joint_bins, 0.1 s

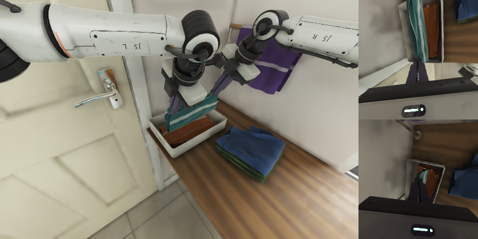R joints 107 34 -100 74 -74 67 -86, 635 -144 185, 32 30 -90, -74 -51 -44, 4. L joints 112 6 -98 87 -93 93 23, 520 20 184, 39 20 -90, -73 -53 -44, 3. Torso joints 272. Base. Head 0 42. Camera 154 0 468, 74 0 -67, 0 -100 0

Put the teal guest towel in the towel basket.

125 123 128 122 127 125 126 1 126 131 126 127 126 126 125 0 128 128 128 128 128 128
